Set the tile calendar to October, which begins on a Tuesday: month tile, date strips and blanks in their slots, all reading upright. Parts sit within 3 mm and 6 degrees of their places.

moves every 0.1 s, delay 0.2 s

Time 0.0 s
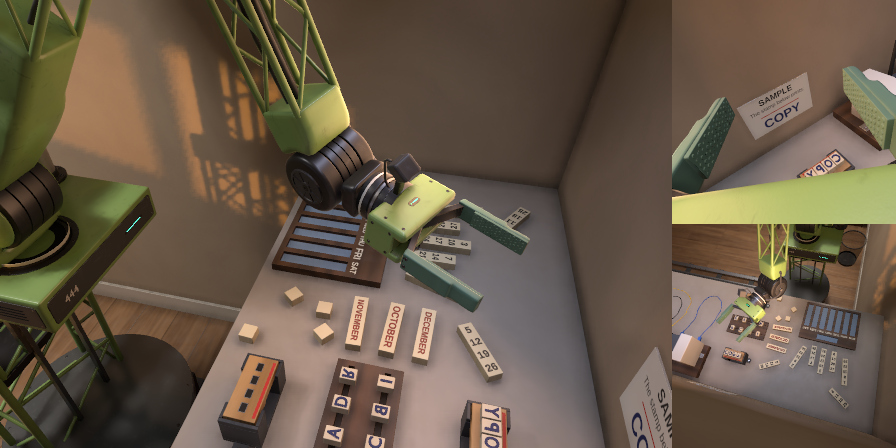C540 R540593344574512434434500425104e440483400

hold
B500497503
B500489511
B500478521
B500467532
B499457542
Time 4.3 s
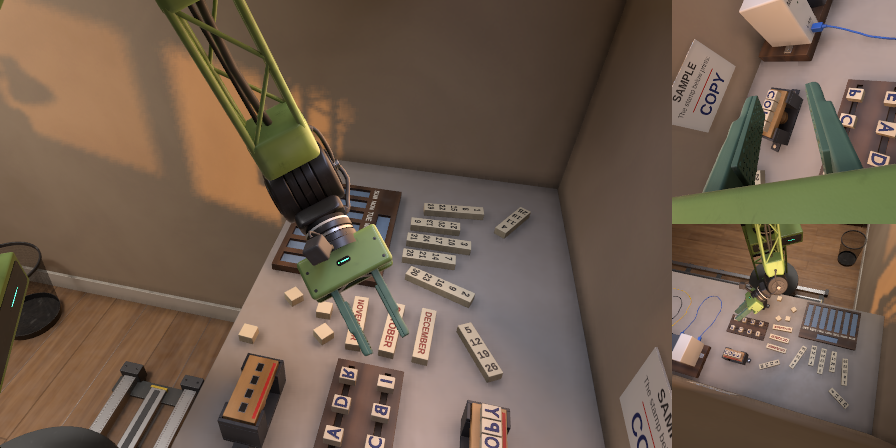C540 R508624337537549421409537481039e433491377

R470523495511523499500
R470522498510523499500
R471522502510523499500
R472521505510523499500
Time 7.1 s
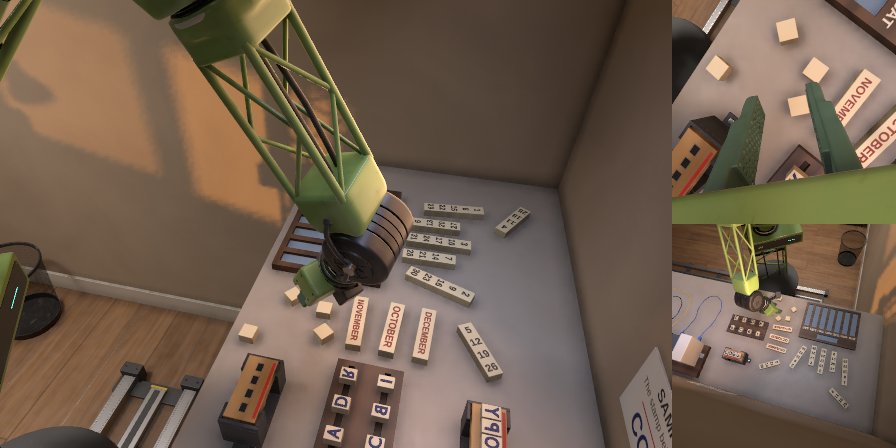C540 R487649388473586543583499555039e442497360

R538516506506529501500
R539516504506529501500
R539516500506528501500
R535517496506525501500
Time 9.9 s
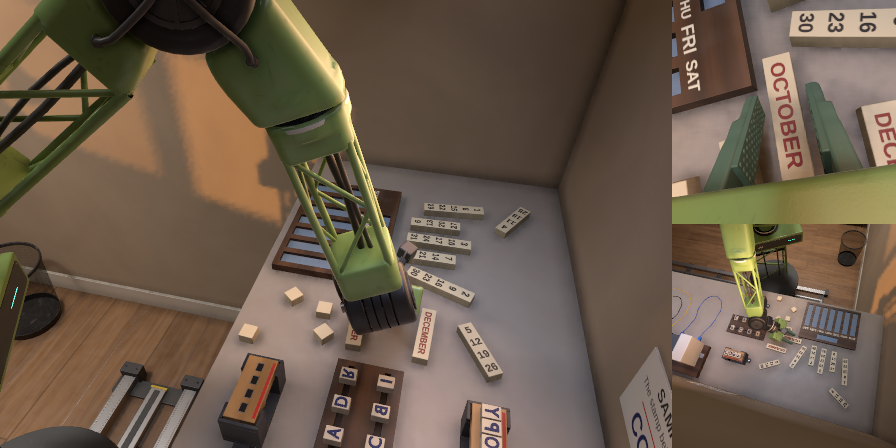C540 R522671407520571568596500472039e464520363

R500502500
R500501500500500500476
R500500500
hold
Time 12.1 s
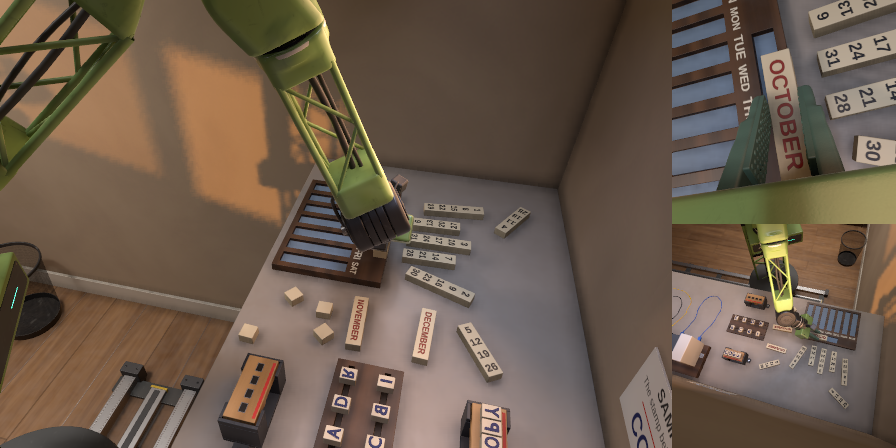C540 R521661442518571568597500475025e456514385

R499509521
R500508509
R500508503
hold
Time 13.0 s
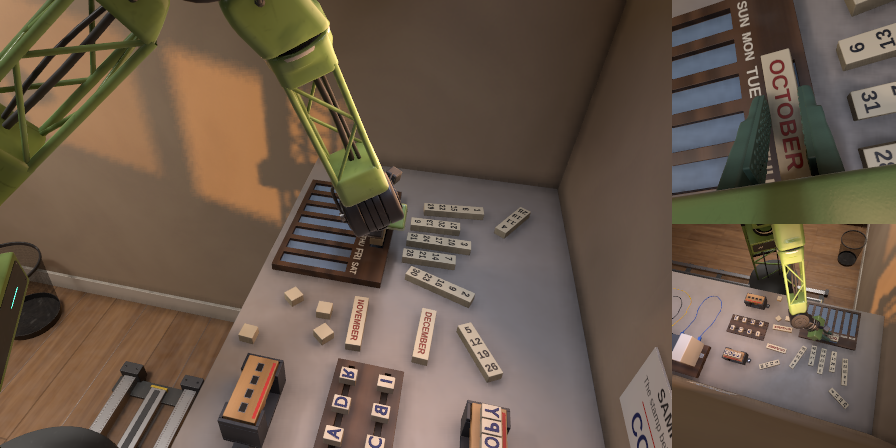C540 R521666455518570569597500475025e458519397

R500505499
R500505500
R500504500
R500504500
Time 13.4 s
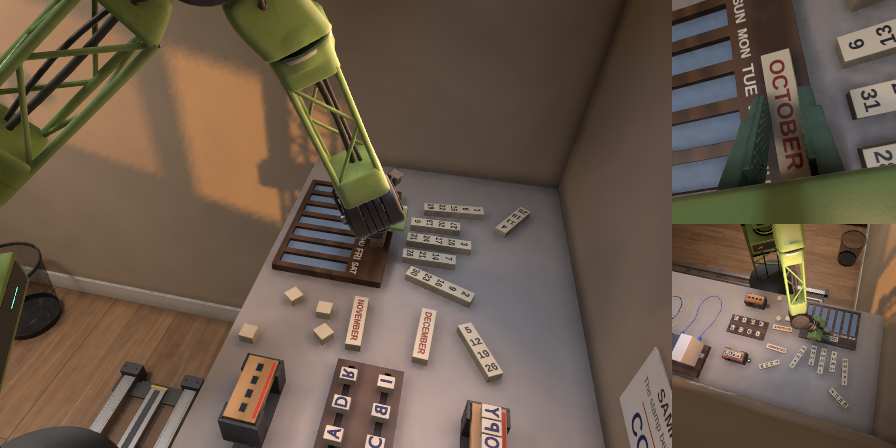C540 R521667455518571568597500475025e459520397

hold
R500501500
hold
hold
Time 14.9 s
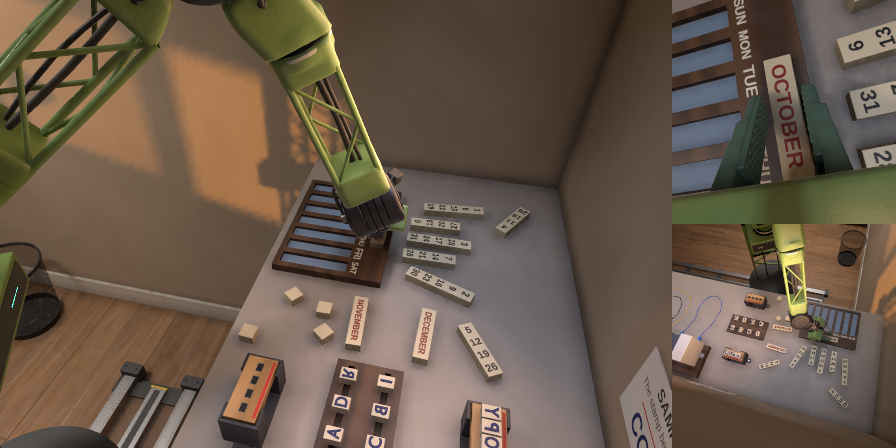C540 R522666455518571568597500475031e458519396

R534496501489508503500
R537499501489508503500
R534500501490508503500
R531501501491508503500
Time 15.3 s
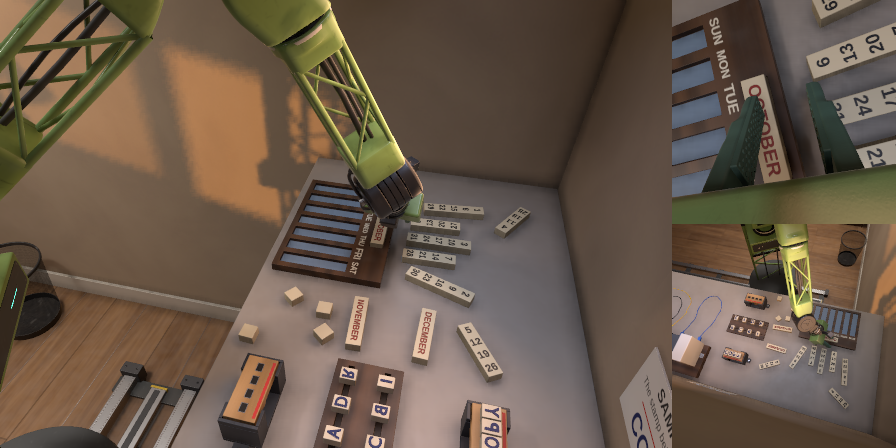C540 R533663455520580557594500467039e457519399

R529501501491508504500
R529501500491507504500
R529501500491507503500
R529501500492507504500
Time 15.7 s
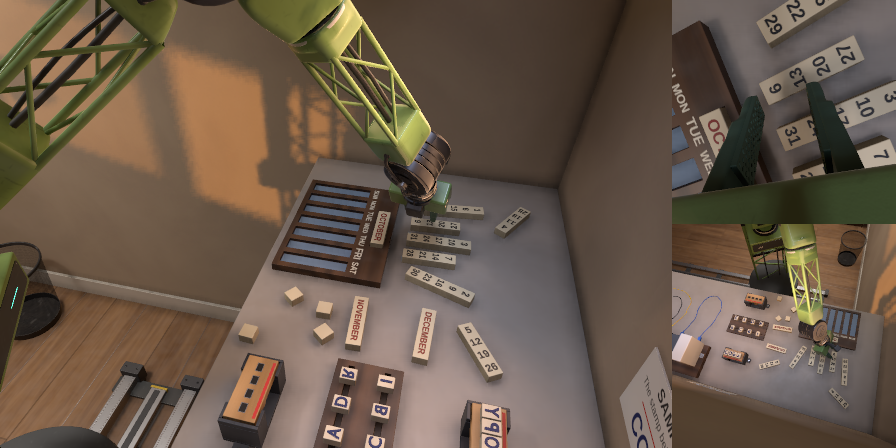C540 R545663455521587545591501458039e459522402

R529501500492508505500
R532501500490508505500
R537500501489509506500
R541503501489510507500
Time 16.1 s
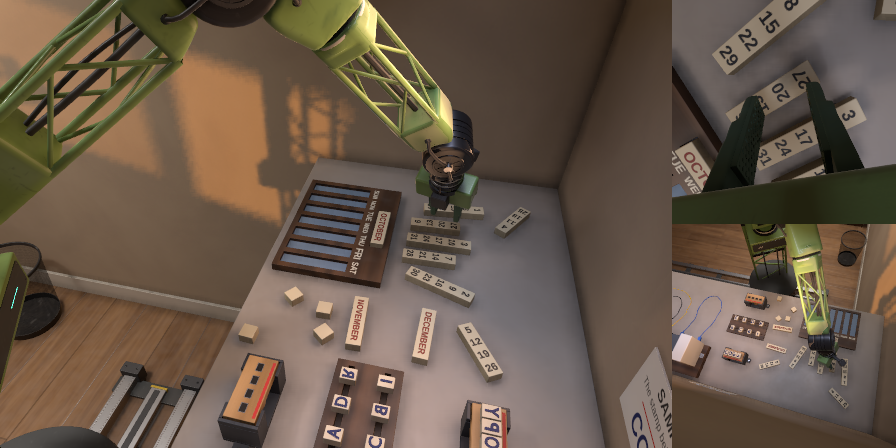C540 R557663455518593532586501448039e463529406

R541505500489511508500
R539505500489510508500
R535507500491508507500
R531509501492507506500
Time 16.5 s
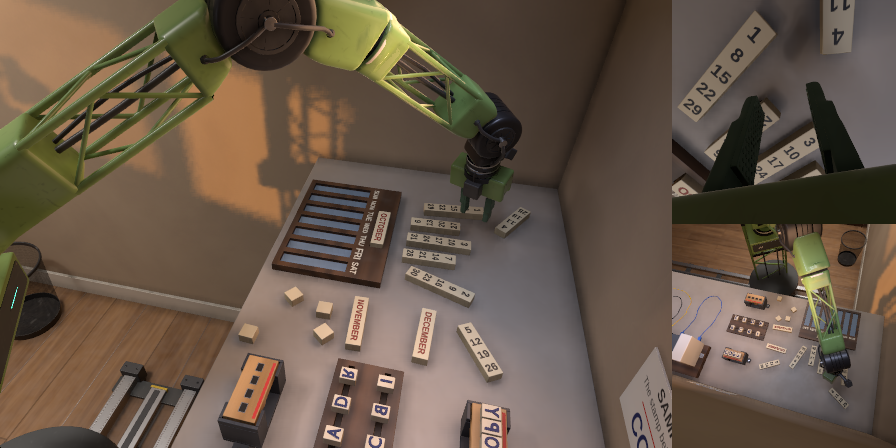C540 R576664455510599513576501435039e475551412

R525510501494507505500
R518512501496505504500
R511509500497503502500
R504504500499501501500
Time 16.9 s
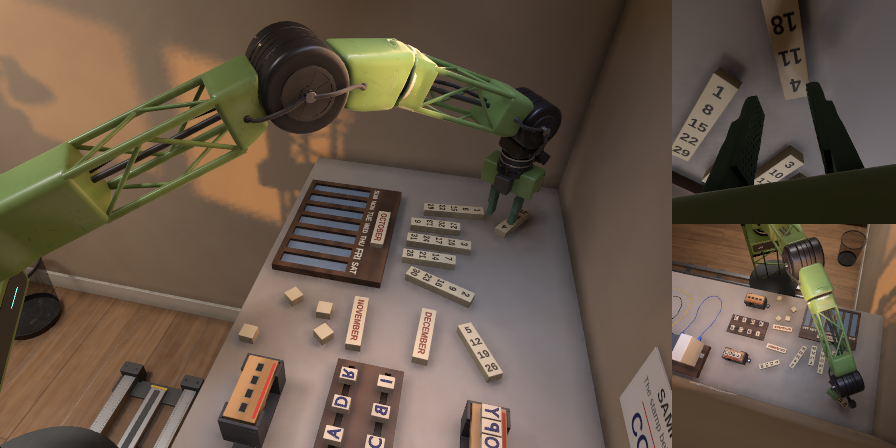C540 R587667455502600502570500428039e482570415

hold
hold
hold
R500501500
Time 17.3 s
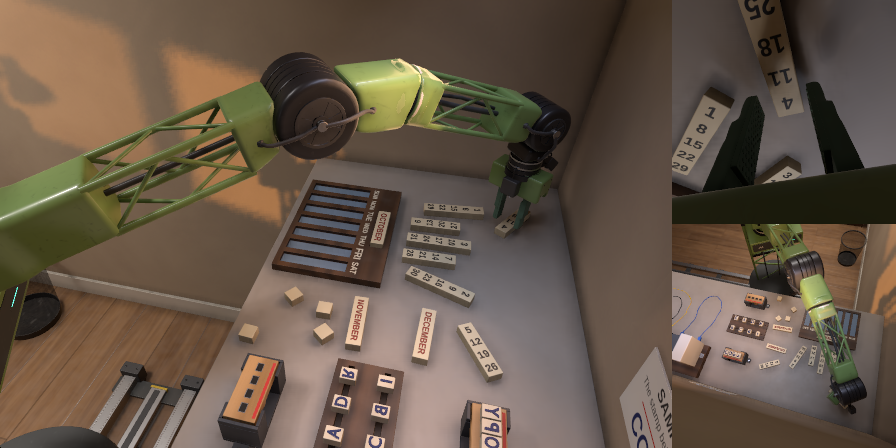C540 R590669455500600500568500427039e485578416

hold
R501501501
hold
hold
hold
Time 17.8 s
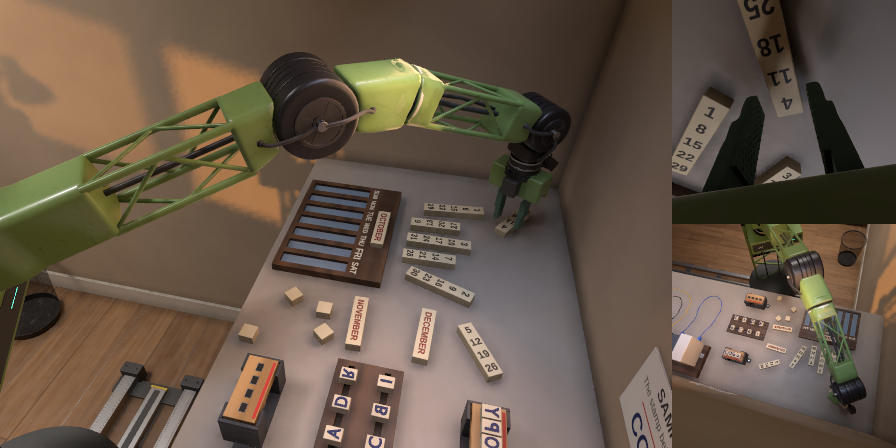C540 R590670455500600500568500427039e485579416

R500504499
R500508499
R500510499
R500509500
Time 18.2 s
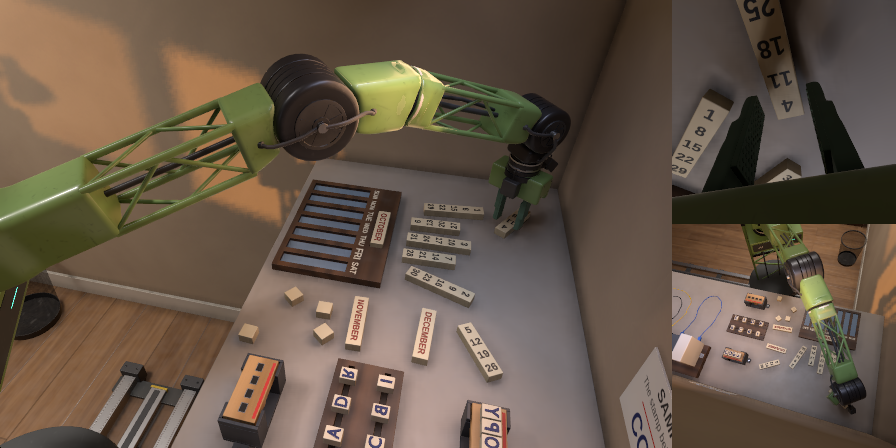C540 R590671455500600500568500427039e485580416

R500507500
R500505500
hold
R501501500
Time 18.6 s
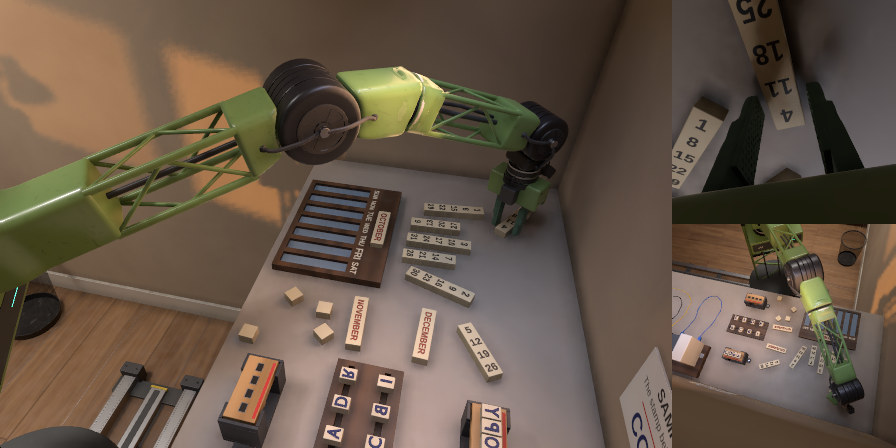C540 R590674455500600500568500427039e485581416

R501500500500500500475
hold
hold
hold
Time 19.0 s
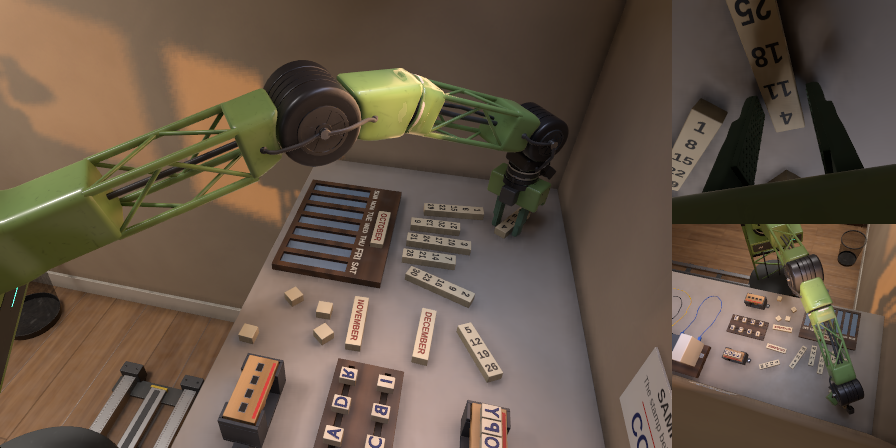C540 R590675455500600500568500427030e486581416

hold
hold
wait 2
R500491500
R499481500500499500500
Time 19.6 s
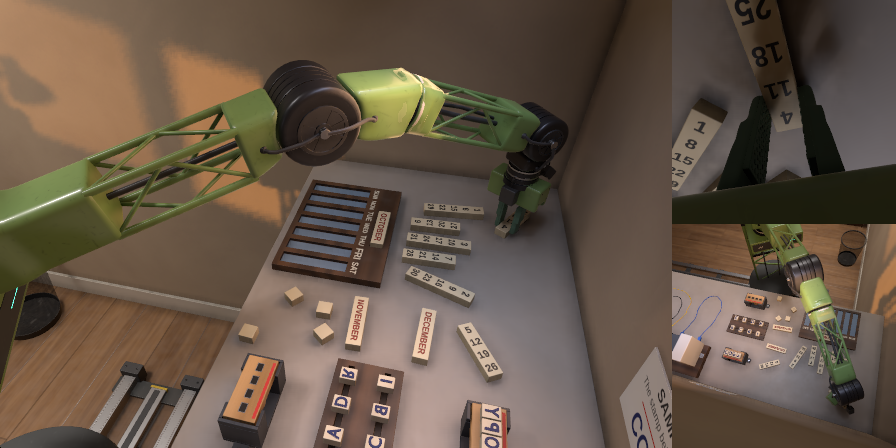C540 R590675455500600500568500427026e485581416

R493476497500496500500
R485479494500491500500
R473482490500482500500
R462485487500475500500
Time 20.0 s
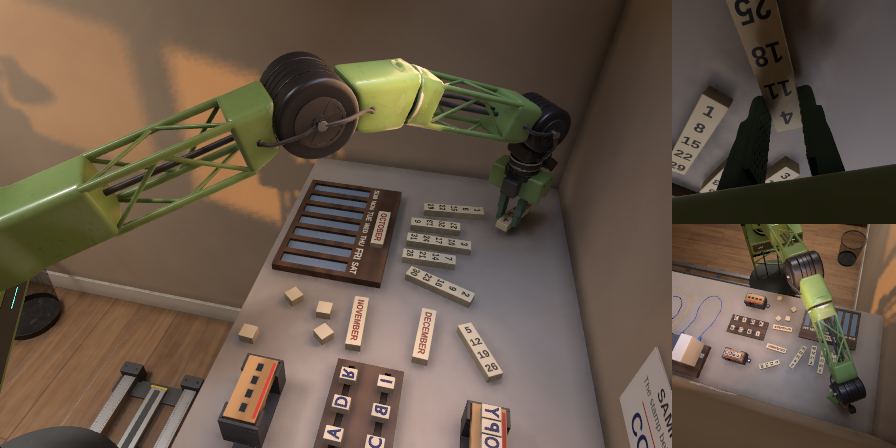C540 R589669454500600500570500429026e484576416

R455490484500470500500
R452495483500467500500
R450499484500466501500
R450499485499467501500
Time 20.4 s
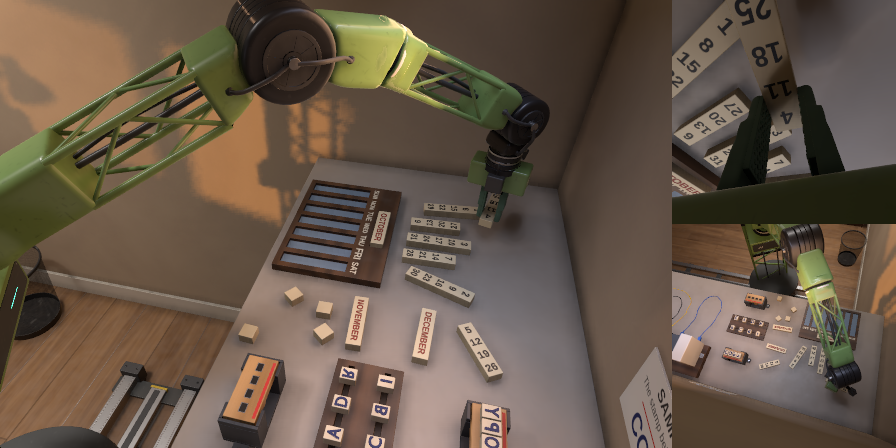C540 R574663449501600500590500456026e475552413

R451500487499467501500
R450499488500466501500
R450499489500466500500
R450499489500466500500
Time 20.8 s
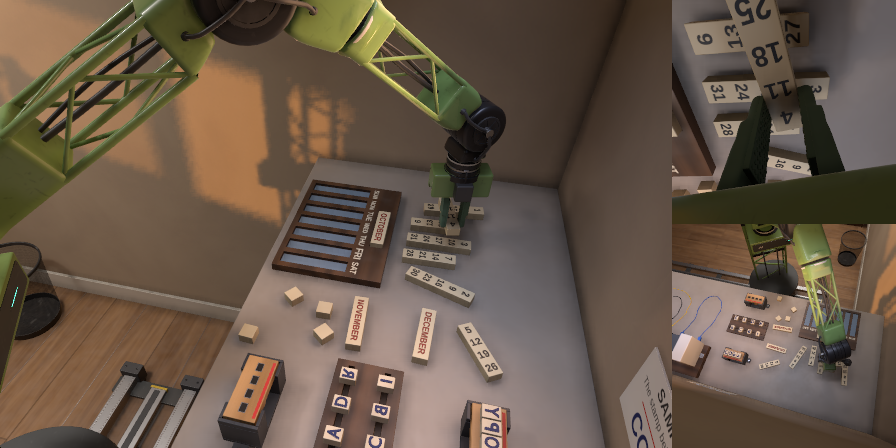C540 R553662443500600500600500504026e464533410

R450500491500466501500
R450500491500466501500
R449501492499467501500
R448502492499467500500
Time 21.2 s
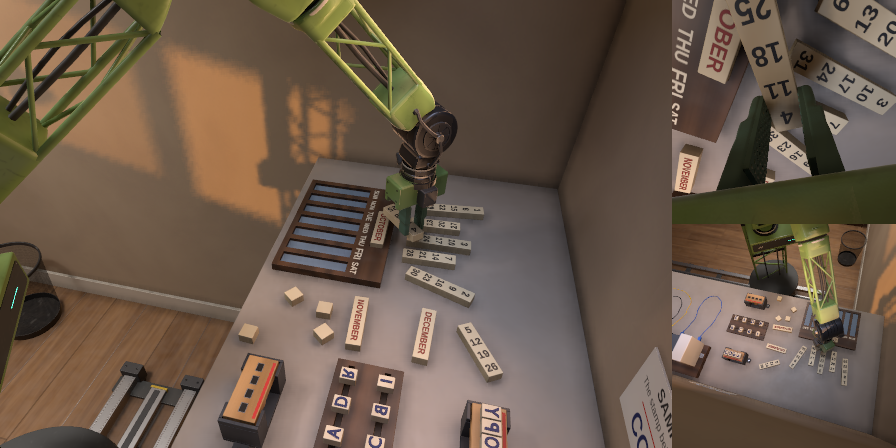C540 R531662439501600500585499552026e454519408

R448506494500467501500
R449507494500468501500
R461508496500475501500
R475509497500484500500
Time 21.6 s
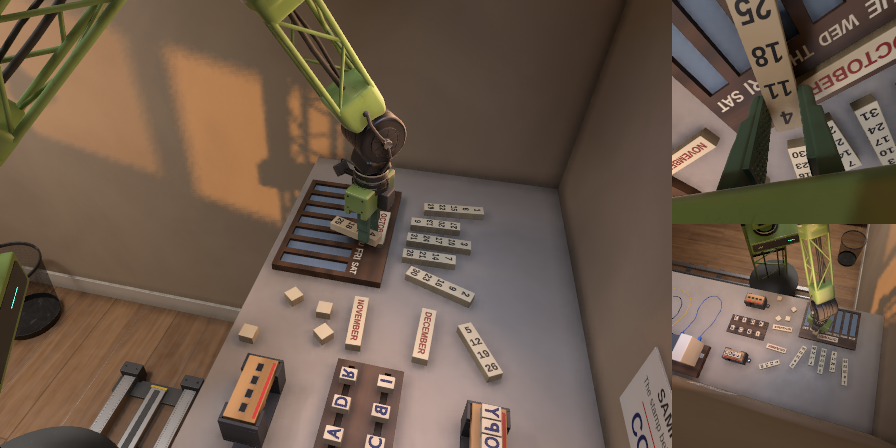C540 R506664436501600500545500589026e442507408

R488509499500492501500
R495508500
R500505500
hold
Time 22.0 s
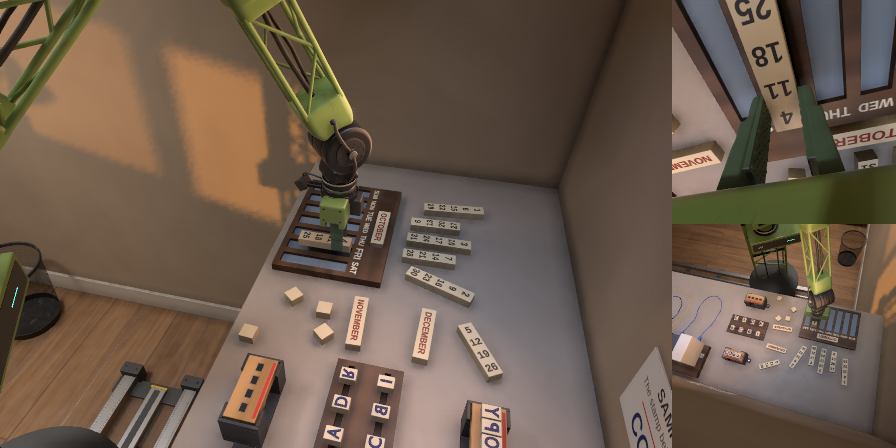C540 R497667435500600500525500597026e441506409

hold
hold
R500502501
R500503502
R501505501
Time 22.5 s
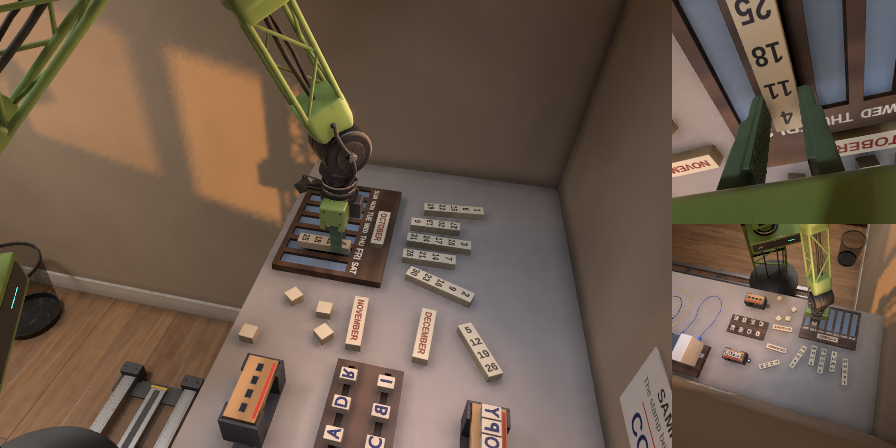C540 R497669435500600500525500597026e442507410

R501505500
R501505500
R501504500
R501503500
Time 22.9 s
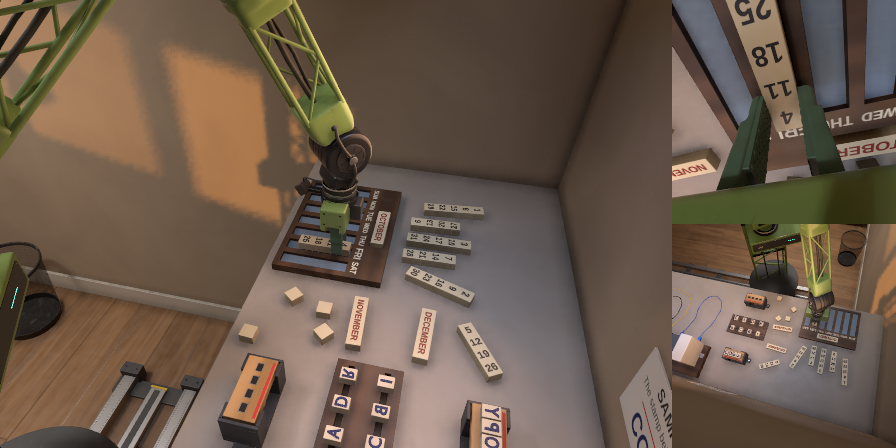C540 R497670435500600500525500597026e443508410

R501502500
hold
hold
R500501500499500499510
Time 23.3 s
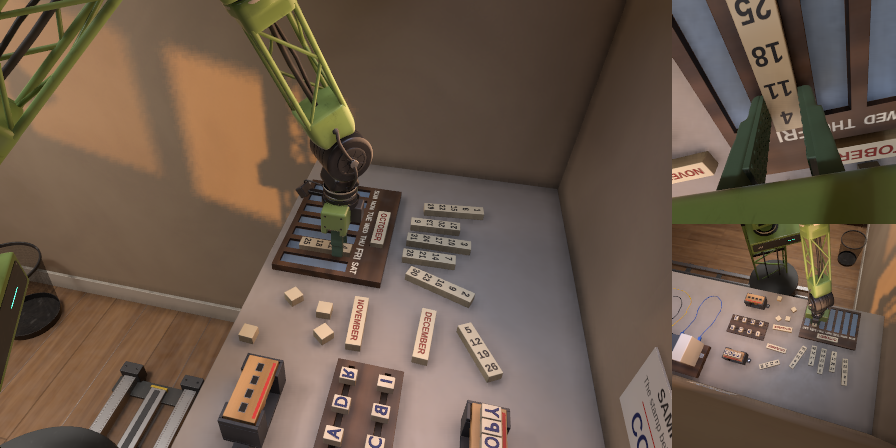C540 R497672435500600500525500597026e444509411

R500501500499500499506
R500500500500500500500
hold
hold
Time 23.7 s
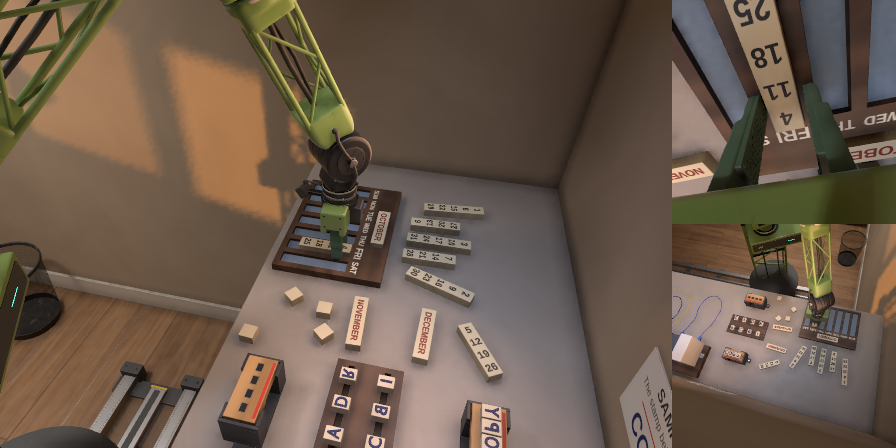C540 R498672435500600500525500597032e444509411

hold
R500492500
R501485499500499500500
R505484495500495500500
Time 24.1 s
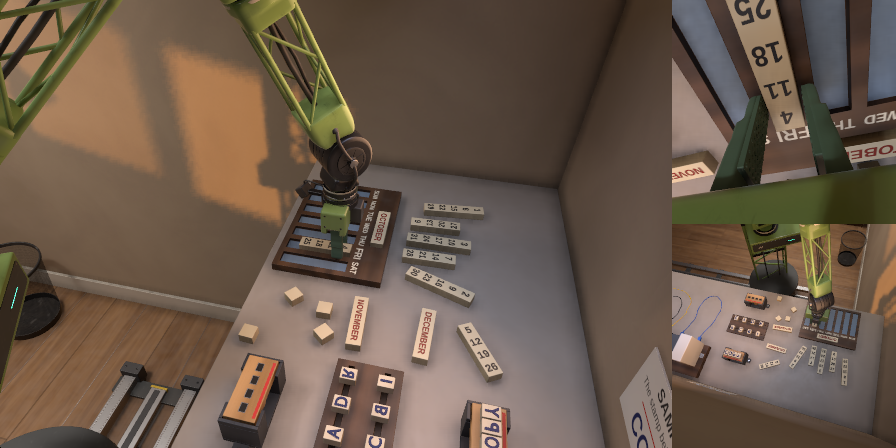C540 R498672435500600500525500597032e444509411

R511489489500490500507
R520491479500480500500
R528492471500471500500
R533496467500467500500
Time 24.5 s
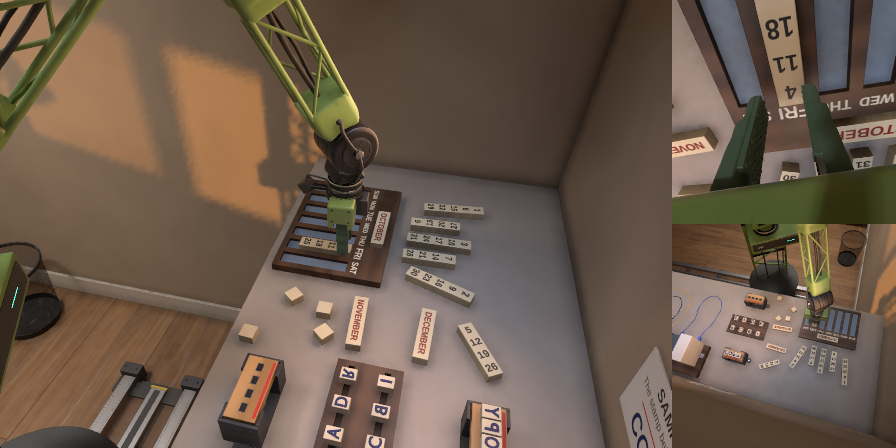C540 R502665430500600500509500600039e442506406

R534499467500466500500
R534500466500466500500
R534500466500466500500
R534500466500465500500
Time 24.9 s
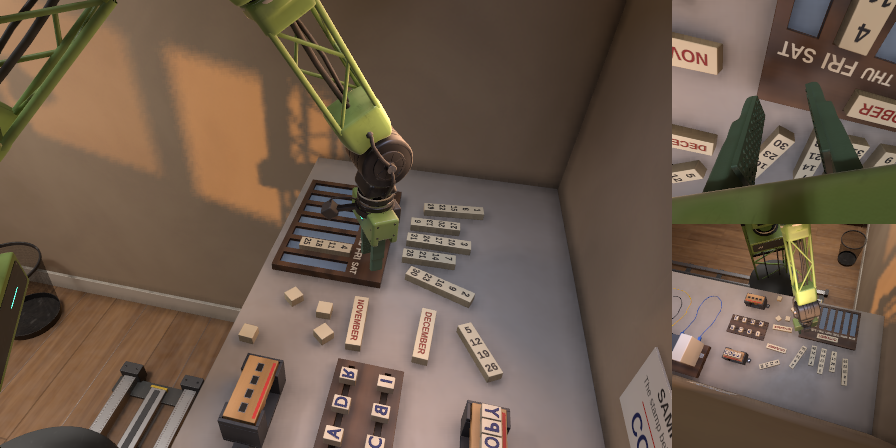C540 R514664418500600500466500594039e447508398

R534500466499464500500
R535501465499464499500
R535500465500464499500
R535500464500464500500
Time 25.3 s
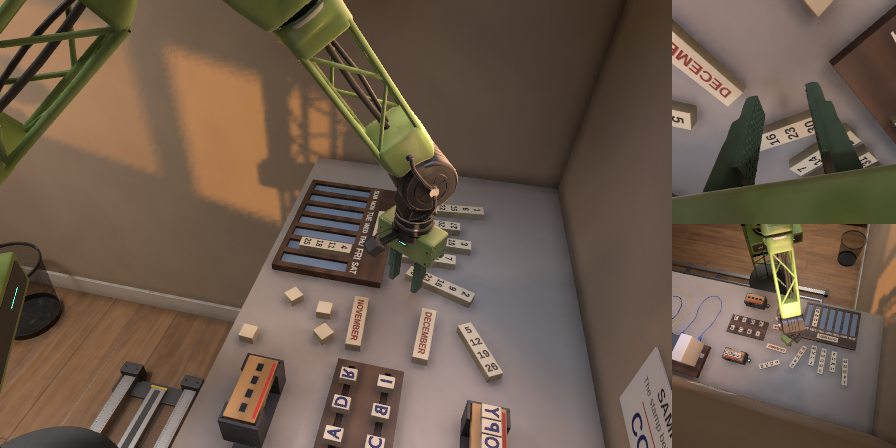C540 R529664403500600500424500565039e454512388

R535502464500465500500
R535506465500465500500
R535508465500464499500
R532510468500467499500
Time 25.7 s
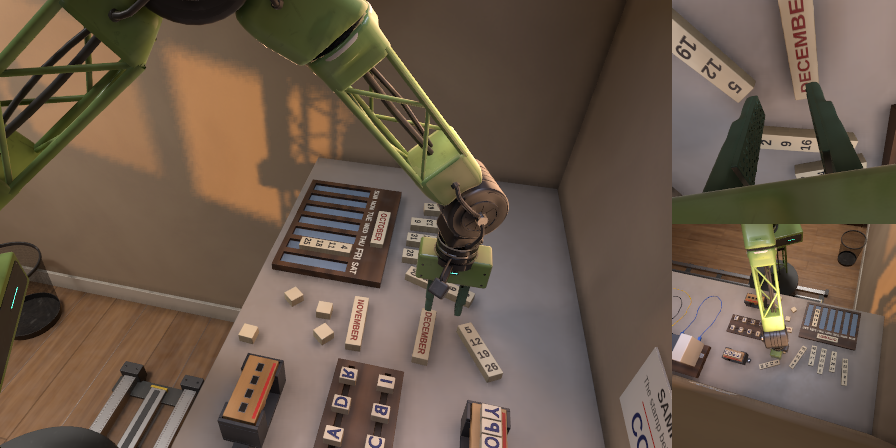C540 R543664387500600500402499517039e462518378

R523511477500476499500
R513510487499486500500
R506505495499494500500
hold
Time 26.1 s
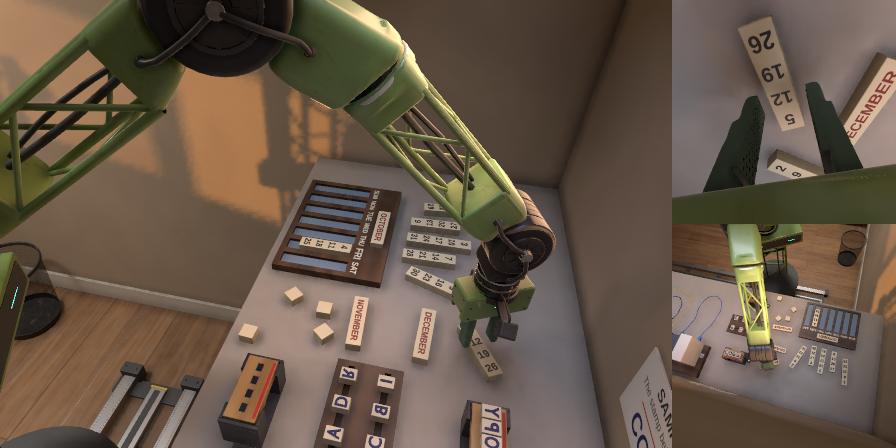C540 R555669375500600500403500476039e469527369

hold
hold
hold
hold
hold
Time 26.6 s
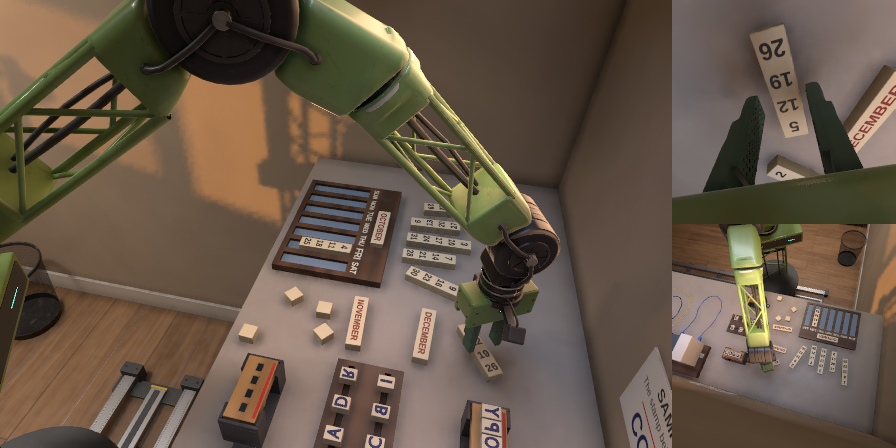C540 R556669374500600500404500473039e470529369

R499500500
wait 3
R500504500
R500509499
R500511499
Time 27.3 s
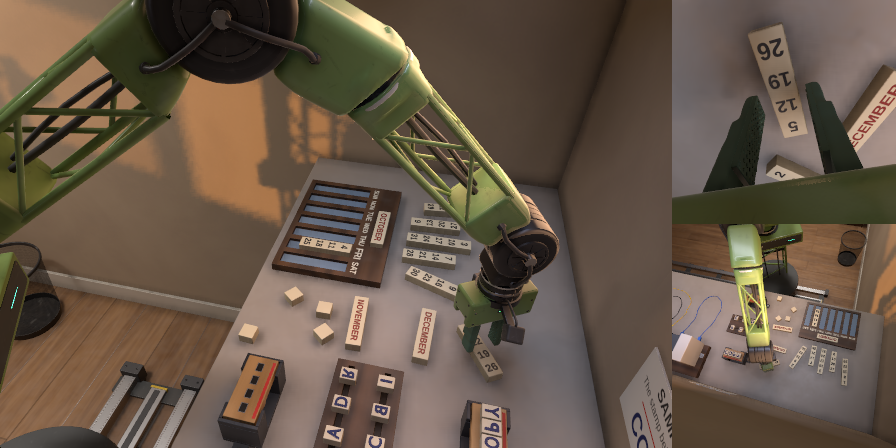C540 R555669374500600500404500473039e470528369

R500510500
R500507500
R500505500
hold
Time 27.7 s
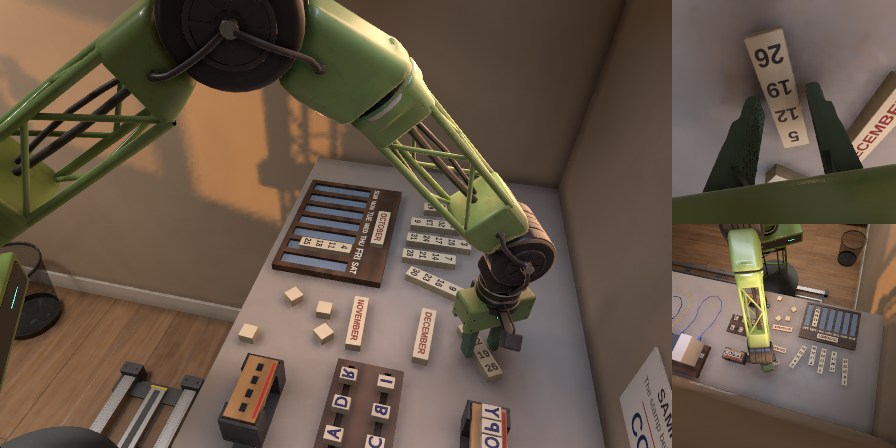C540 R555673374500600500404500473039e472531369

hold
R500500500500500499476
hold
hold
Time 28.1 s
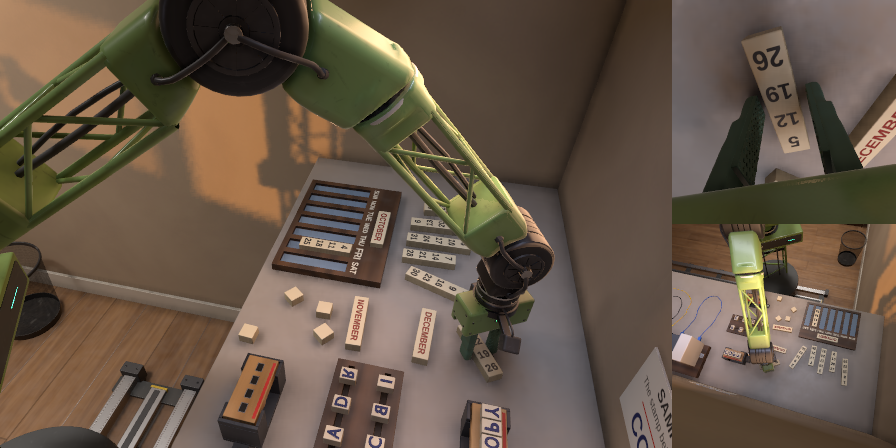C540 R555675374500600500404500473039e472531369

hold
hold
hold
hold
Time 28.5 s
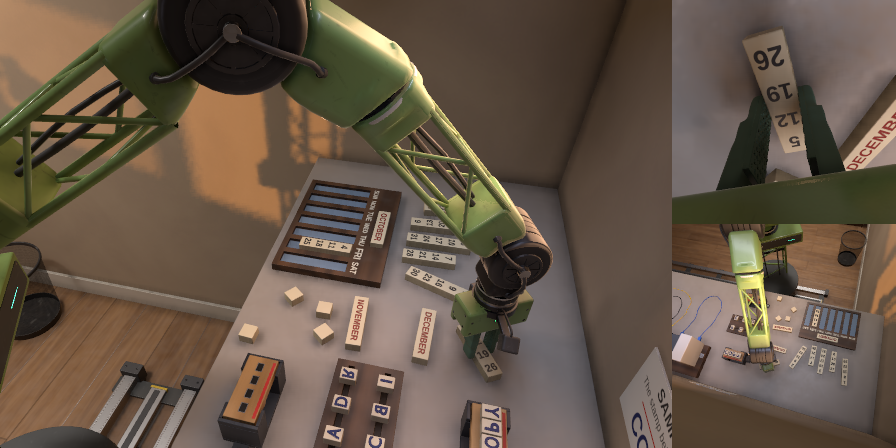C540 R555675374501600500404500473026e472531369

hold
R500490500500500501500
R499481501500501501500
R494476504501505500500
R487479509500511500500
R476482518500521500500
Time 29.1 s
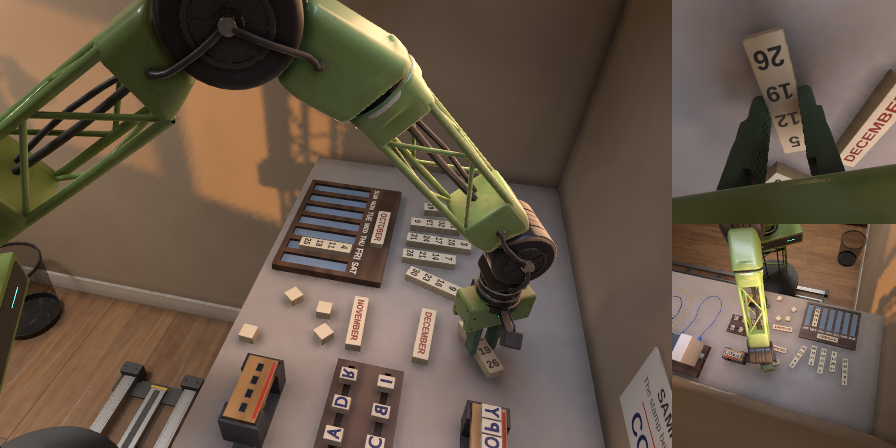C540 R555671374500600500403500474026e471529369

R465486527500530501500
R459492530500534501500
R459497530500535501500
R459499530500536500500
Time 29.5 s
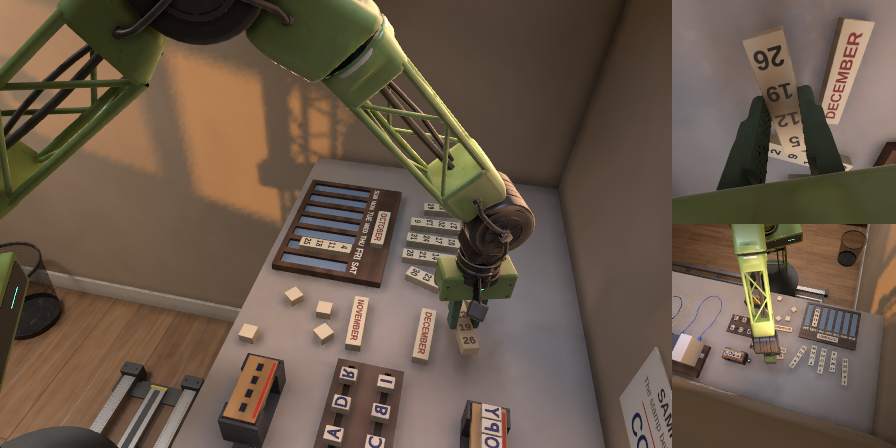C540 R544663383500600500400500509026e461517375

R459499531500536500500
R459499531500536500500
R459500530500536501500
R459500530500536501500
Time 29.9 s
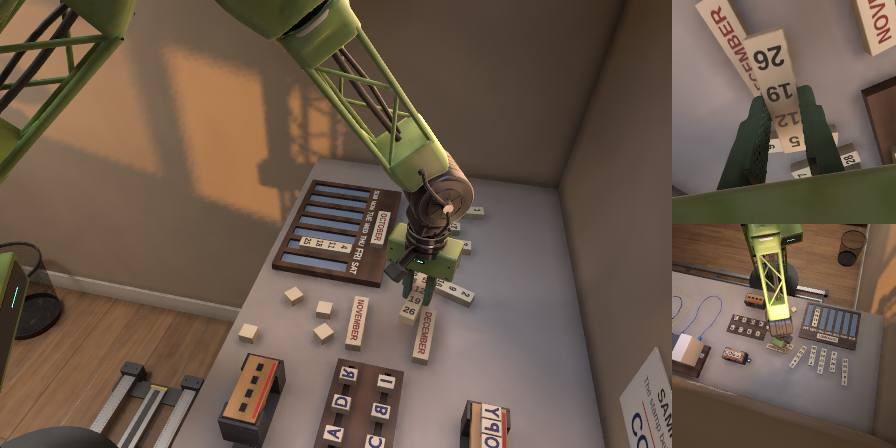C540 R528662395500600500415500553026e454511382

R459500530500535501500
R460501530500535500500
R460502529500535500500
R460504529501535500500
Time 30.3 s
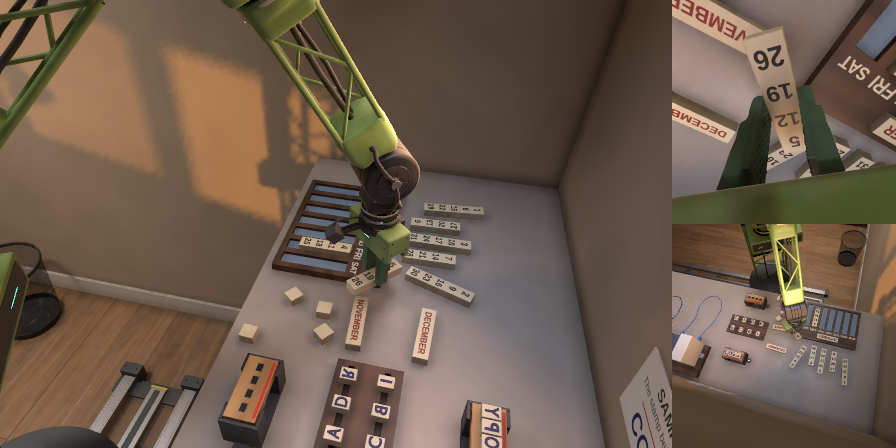C540 R511662408500600500453500588026e446505391

R461507529501535500500
R465508526500530501500
R475509518500521501500
R486509510500513500500
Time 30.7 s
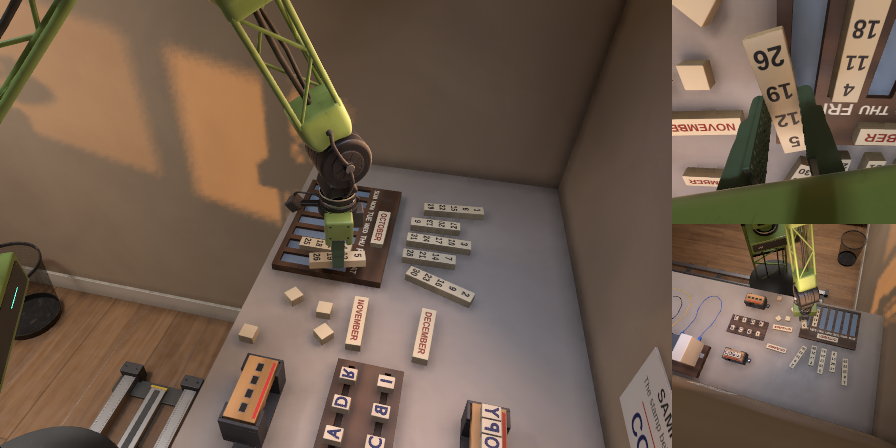C540 R494664421500600500503500600026e439501400

R495508504
R499506501
R500503499
hold
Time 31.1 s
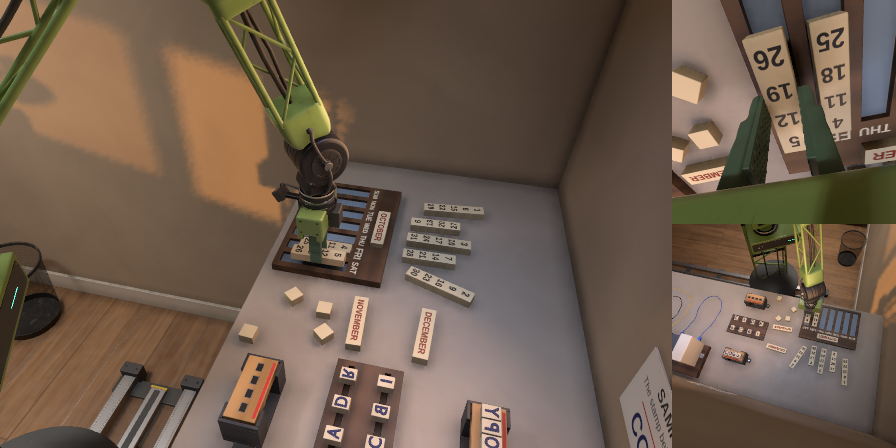C540 R487668427500600500525500597026e438502406

hold
R501502501
R501503501
R501505501
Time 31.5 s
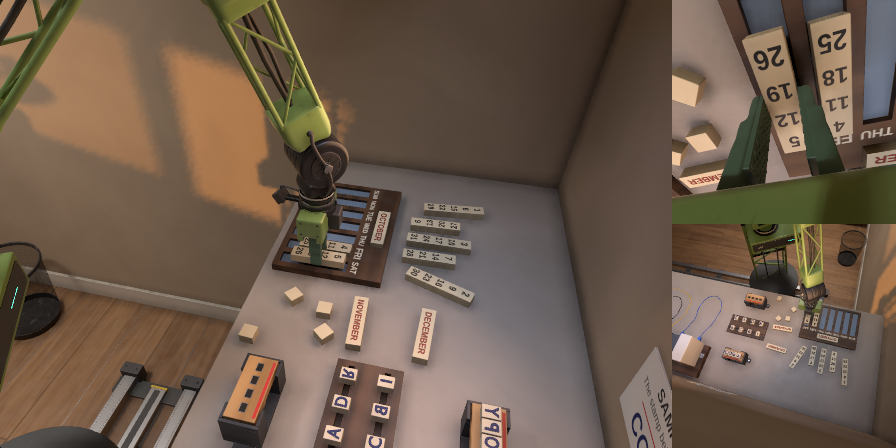C540 R487669426500600500525500597026e438502406

R501505500
R501505500
R501504499
R501503499
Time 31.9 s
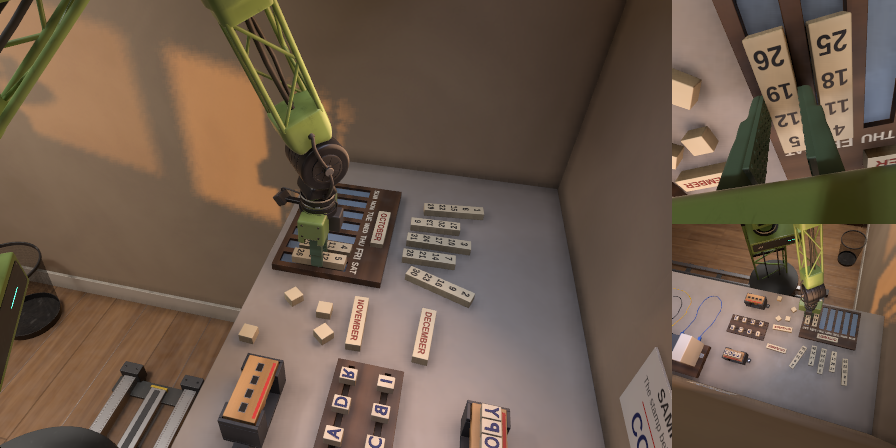C540 R487670427500600500525500597026e440504406

R501502500
hold
hold
hold
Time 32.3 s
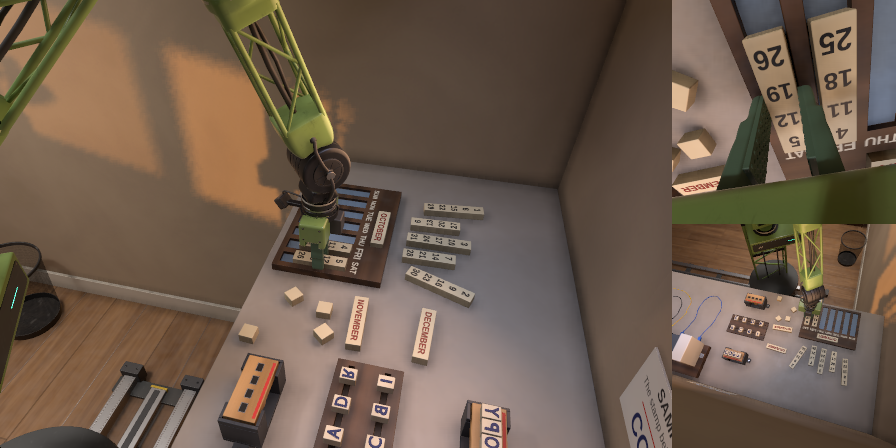C540 R488672427500600500525500597026e441505407

R500501500500500500510
R500501500500500500506
hold
hold
hold
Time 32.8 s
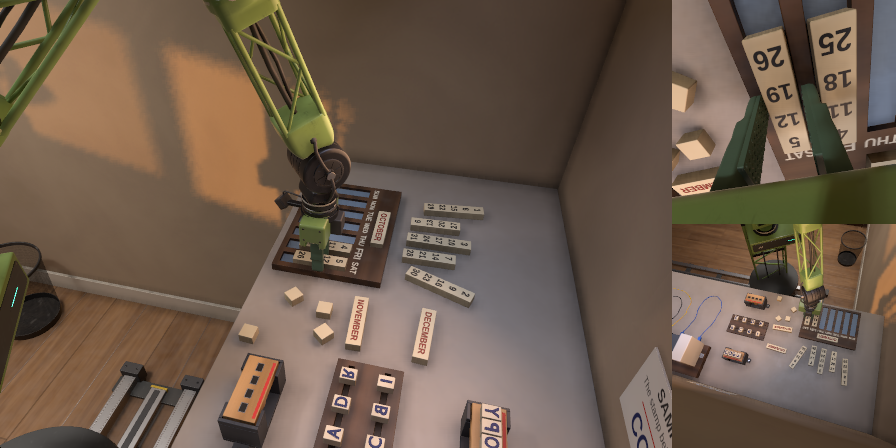C540 R488672427500600500525500597032e441505407

hold
R500491500
R501484500
R506483503
R514489507500500500507
R526491513500499500500
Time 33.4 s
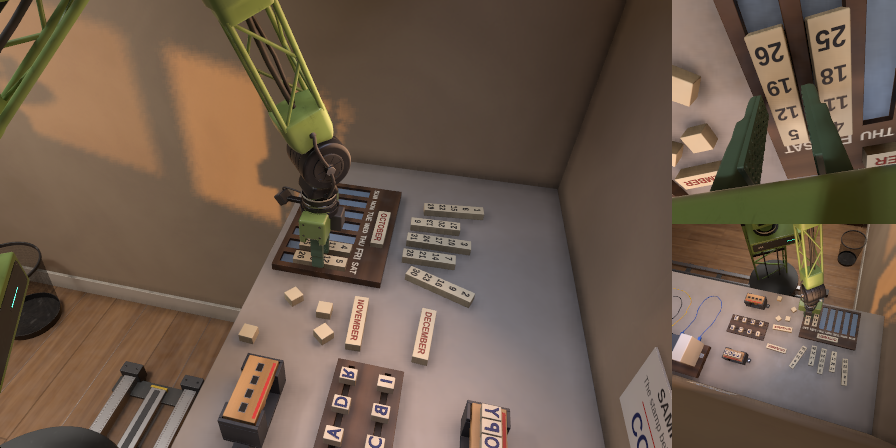C540 R488668427500600500525500597032e439503406

R536493518
R543497521500499500500
R545499522
R545499522500499500500
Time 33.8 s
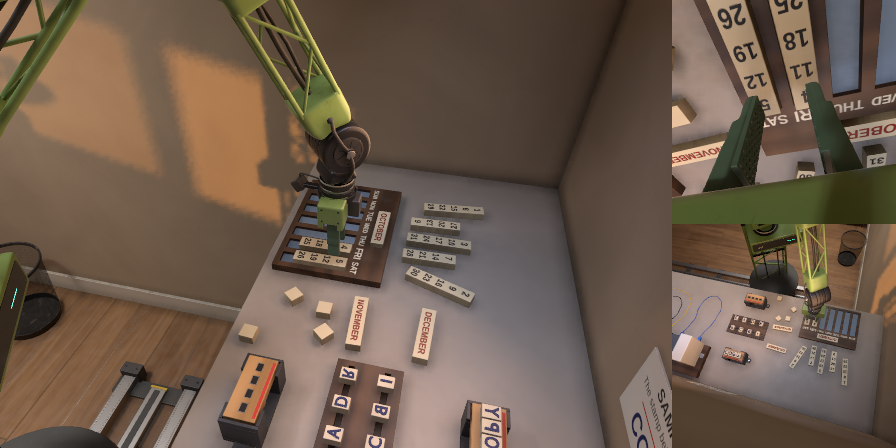C540 R498664431500600500524500597039e440504407

R545500523
R545501523500499499500
R545501522
R545502522500499499500
